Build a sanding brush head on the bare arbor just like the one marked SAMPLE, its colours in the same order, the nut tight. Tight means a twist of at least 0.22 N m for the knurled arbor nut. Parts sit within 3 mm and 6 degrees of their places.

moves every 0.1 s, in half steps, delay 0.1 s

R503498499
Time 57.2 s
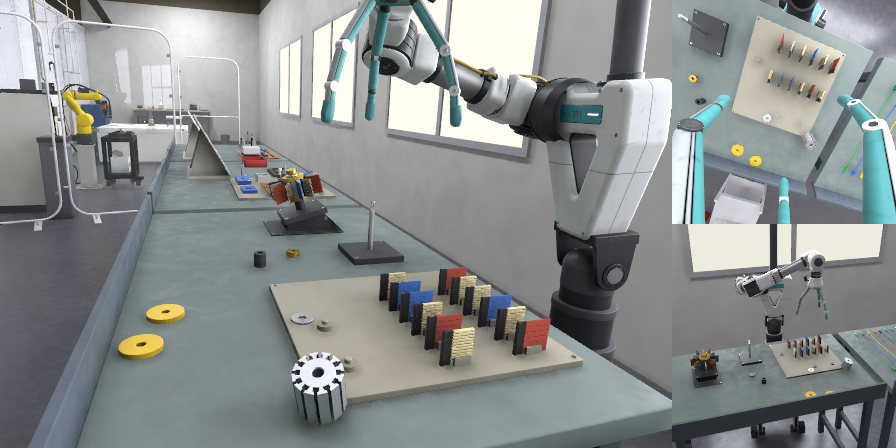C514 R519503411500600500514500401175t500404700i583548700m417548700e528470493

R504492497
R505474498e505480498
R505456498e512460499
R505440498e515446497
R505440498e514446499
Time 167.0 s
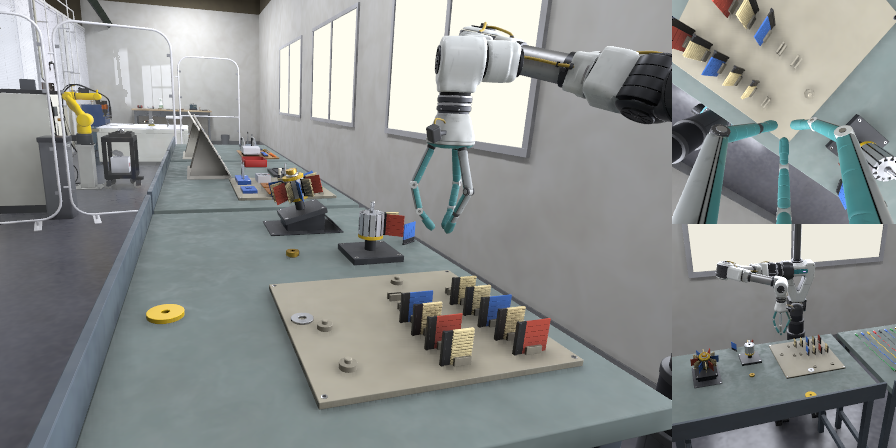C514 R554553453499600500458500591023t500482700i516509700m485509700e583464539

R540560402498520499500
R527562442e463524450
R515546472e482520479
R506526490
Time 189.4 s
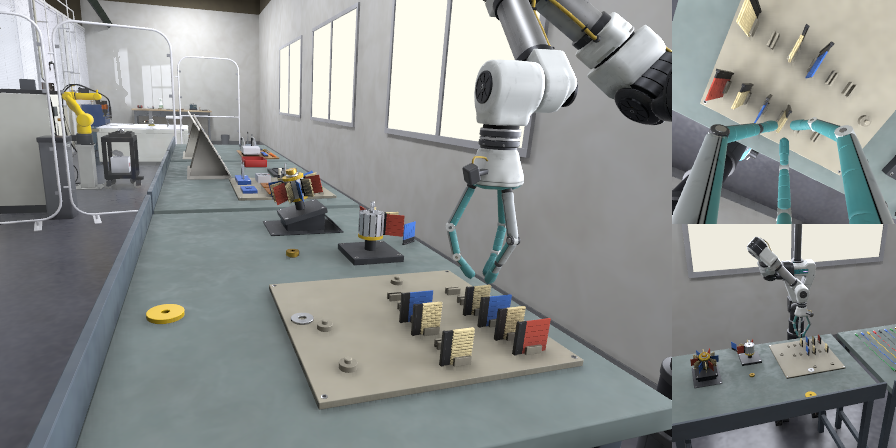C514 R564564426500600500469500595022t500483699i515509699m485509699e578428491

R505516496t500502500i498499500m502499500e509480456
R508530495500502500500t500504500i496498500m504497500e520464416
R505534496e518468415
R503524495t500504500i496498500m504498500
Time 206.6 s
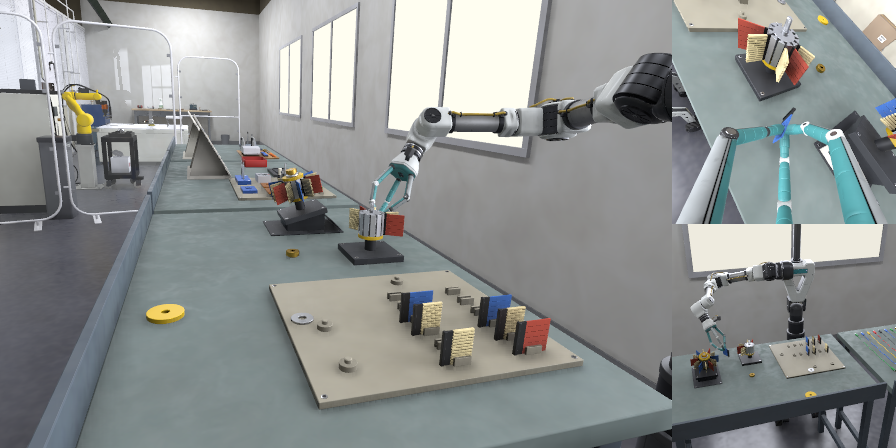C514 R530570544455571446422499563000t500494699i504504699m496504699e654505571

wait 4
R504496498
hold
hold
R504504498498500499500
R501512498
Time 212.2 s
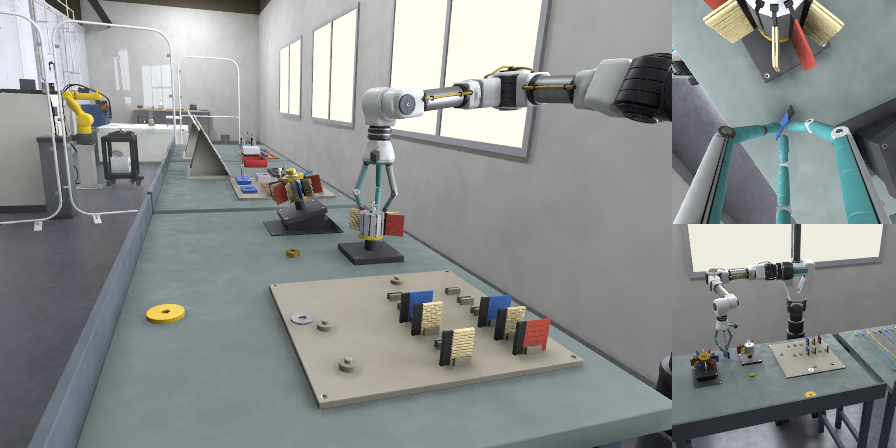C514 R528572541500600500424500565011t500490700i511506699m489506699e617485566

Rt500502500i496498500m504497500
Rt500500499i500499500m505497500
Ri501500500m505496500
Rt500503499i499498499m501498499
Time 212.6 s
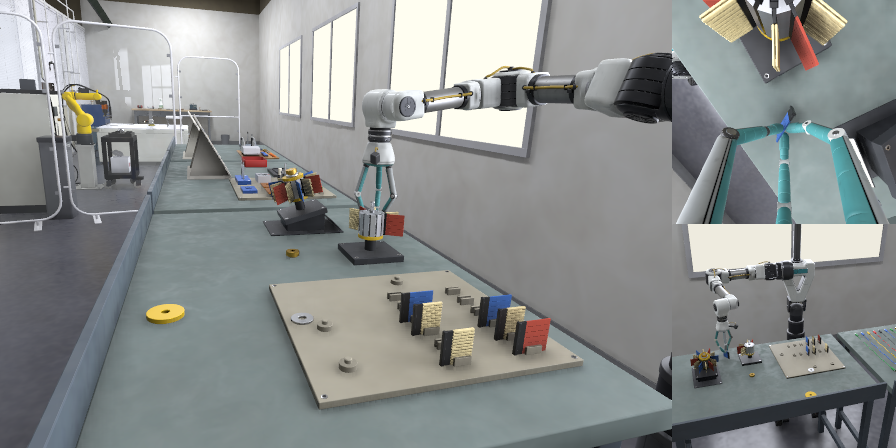C514 R529572541500600500424500565004t500492700i508505700m493505700e617486566

Rt500510497i491494496m508494495
Rt500515495i483490493m515490492
R503488499t500518493i480488491m520487490
R504476498i482488491
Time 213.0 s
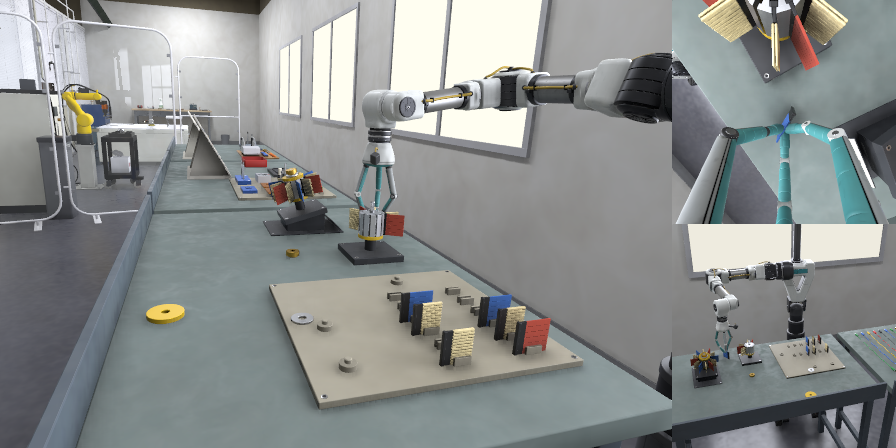C514 R529572541500600500424500565000t500494699i505504699m496504699e617486566

R504448498t500517493i483488492
R504420498
R502382497
R502354489
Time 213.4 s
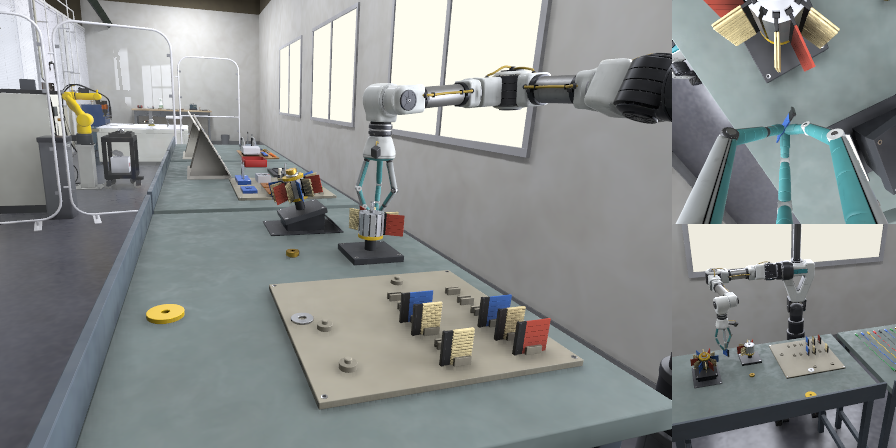C514 R529567541500600500424500565000t500494699i505504698m496504699e618485566

R506348461m518486491
R509358425
R514388384501502498500e462460478
R516422359e454456476
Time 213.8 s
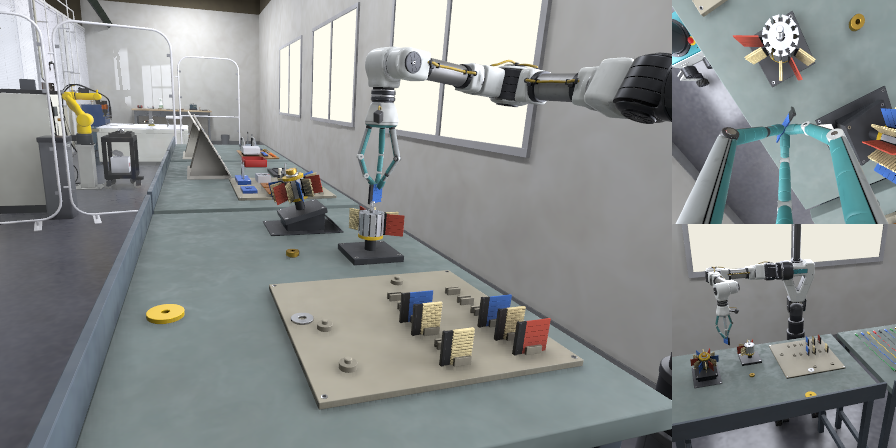C514 R529546537499600500424500565000t500494699i505504699m496504699e617482565

R514464365e460460477
R513502390e467476481
R510534428i484487492m517486491
R507550462
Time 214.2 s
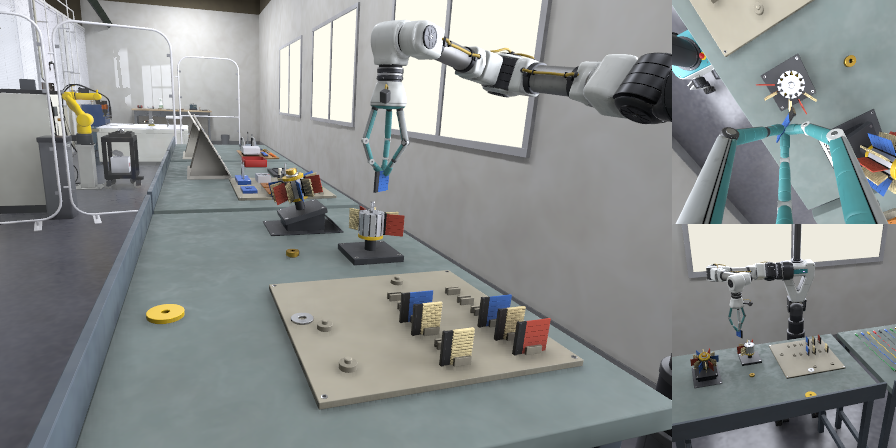C514 R531537517500600501425499566000t500494699i505504699m496504699e610476562

R505544484
hold
hold
hold
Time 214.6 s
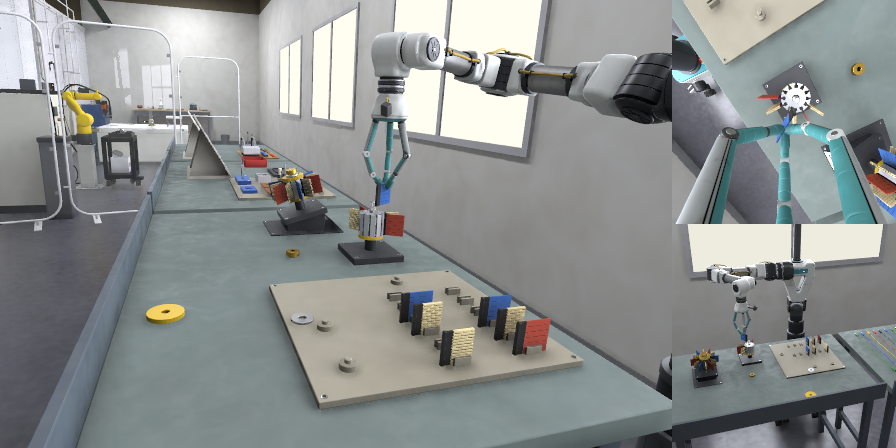C514 R531544513500600500425500566000t500494699i505504698m496504699e609477561

hold
hold
R508500503m516485491
R511504505
R511506505
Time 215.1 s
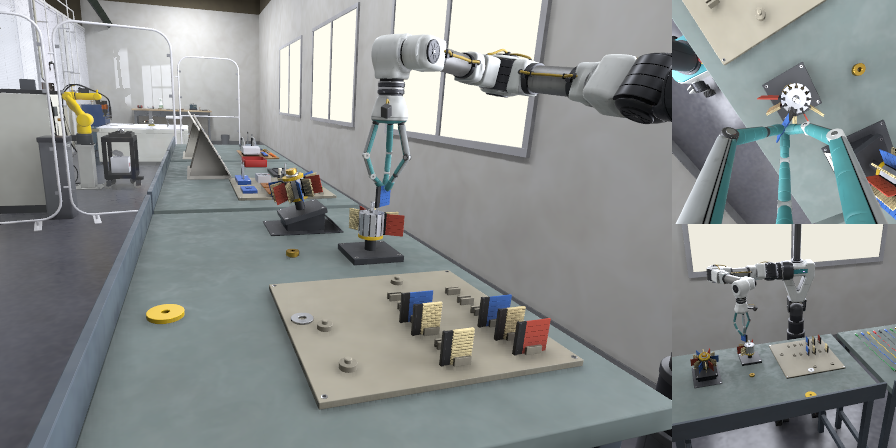C514 R531545513500600500425500566000t500494699i505504698m496504699e609477561

R509508501i482488491m519488490
R506510499
R504510498
hold
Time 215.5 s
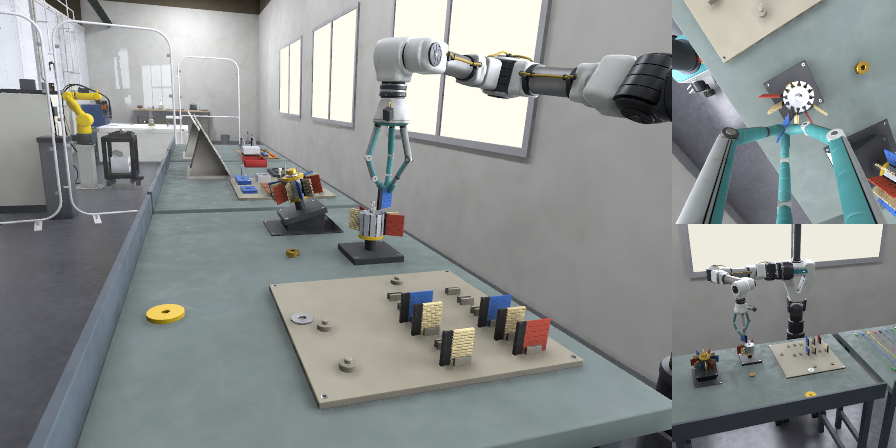C514 R532546513500600500425500566000t500494699i504504698m496504699e610478562

hold
hold
hold
R503502499
R503506499
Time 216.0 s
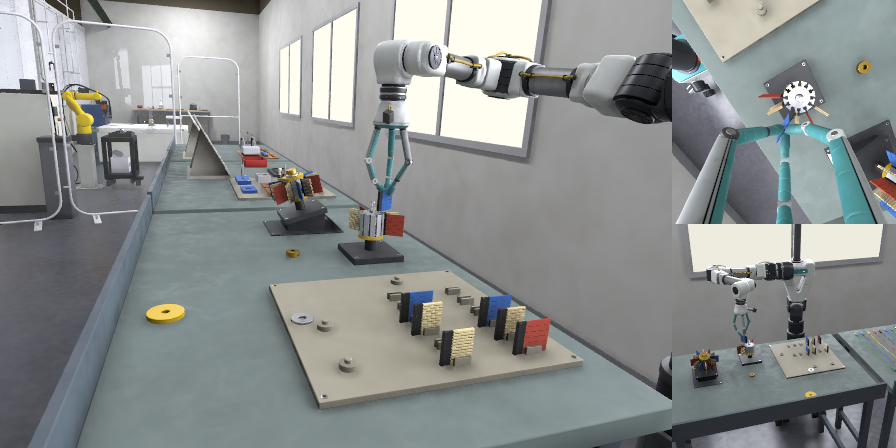C514 R532547513500600500425500566000t500494699i504504698m496504699e610478562

hold
hold
hold
hold
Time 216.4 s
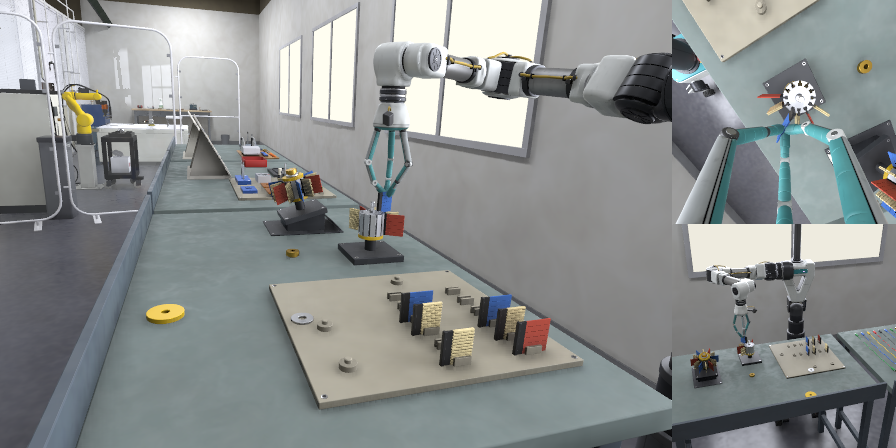C514 R532548514500600500425500566000t500494699i504504698m496504699e610479562

R501518498497502498500
R500538500495502497500
R500550500
R502548501497502498500
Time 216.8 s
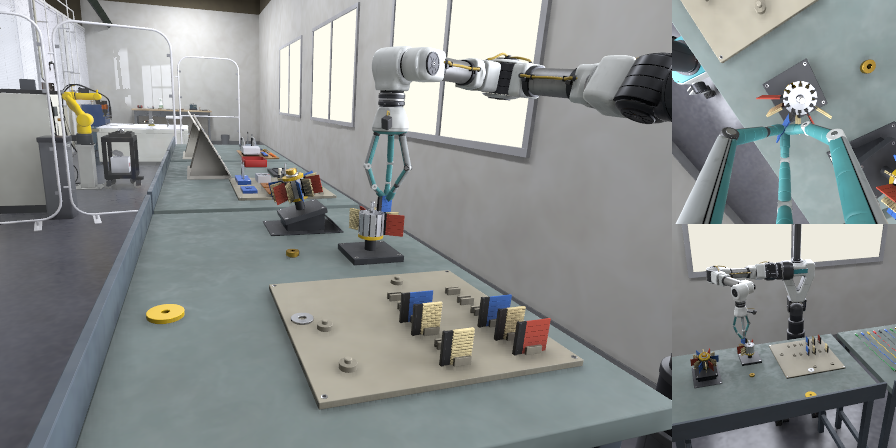C514 R532552514501600498425502566000t500494699i504504698m496504699e610479562

R503534499
hold
hold
Rm518487490
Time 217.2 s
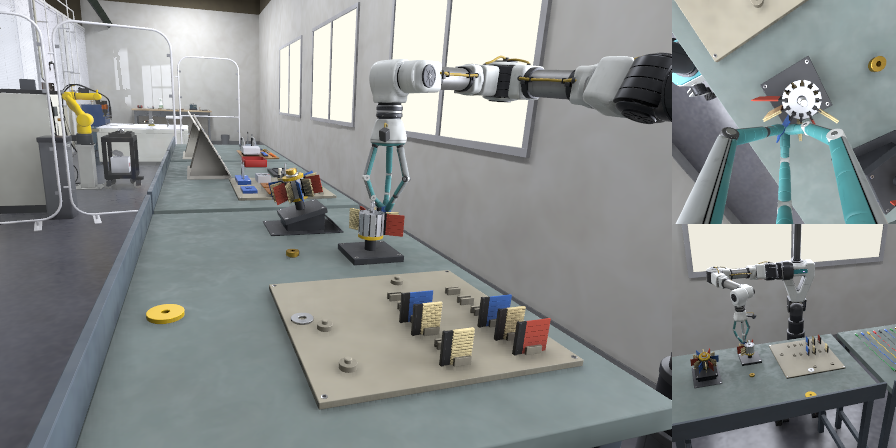C514 R532557514502600497426503567000t500494699i504504698m496504699e610481562

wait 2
Rt500509497i491494496m509493496
R501498498t500501500i500500501m500500501
Rt500499500i501500500m499500500
Rt500499500i501500500m499500500
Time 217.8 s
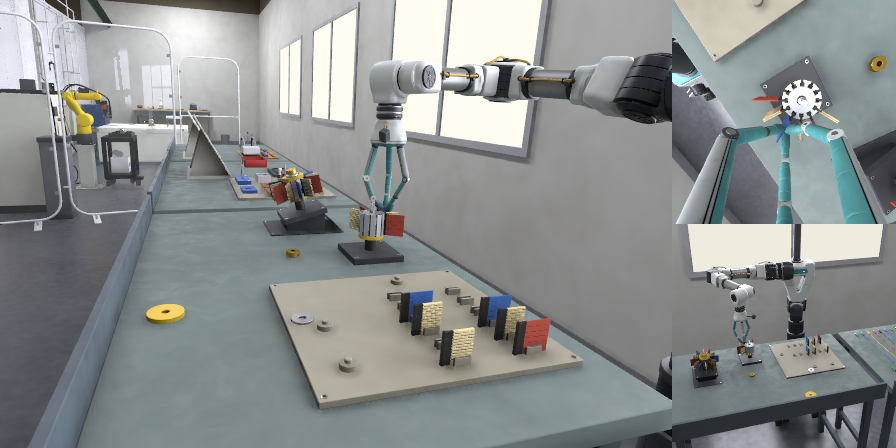C514 R532558514502600497426503567001t500493700i505505699m495505700e610481562

R504498498t500498499i502500499m499500499
R504494498t500498499i502501499m498501499
R504472498t500491500i508504500m491504500
R503446492t500491500i509504500m491504500
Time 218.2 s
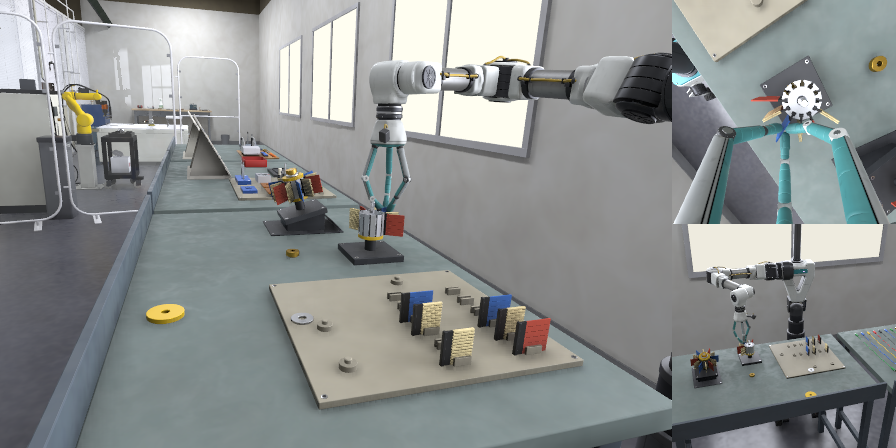C514 R532558514502600497426503567006t500490699i508506698m493506699e610481562

R504428464502504501500i506502501
R507426429502510501500e470470481
R509448388502516501500e451464469
R511476358503522499500e435460457
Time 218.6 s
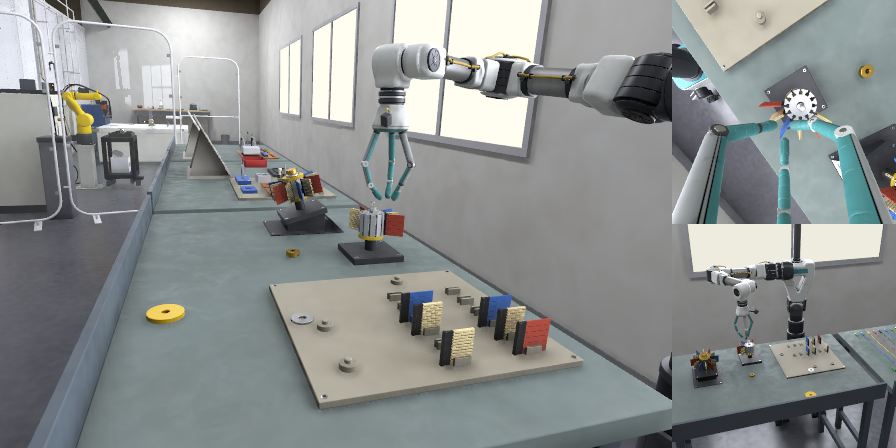C514 R532548508501600498428503569023t500482699i515509699m485509699e609479561

R513500340503524499500e422460444
R513512333502526501500e415460432
R514514332500526500500
R514514332499528502500
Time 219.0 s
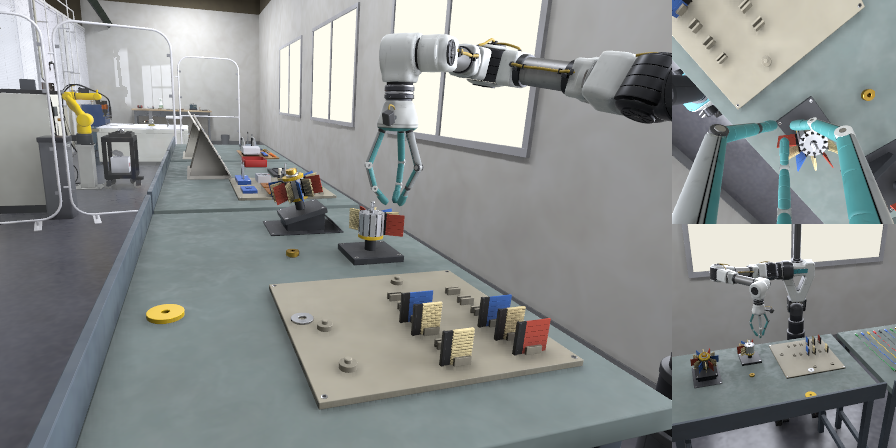C514 R534548485501600499437501578023t500482699i515509699m485509699e597472553

R514516332500528500500
R514516332500526500500e411474397
R513516329499526502500e416474390
R513516329499526502500e420480383
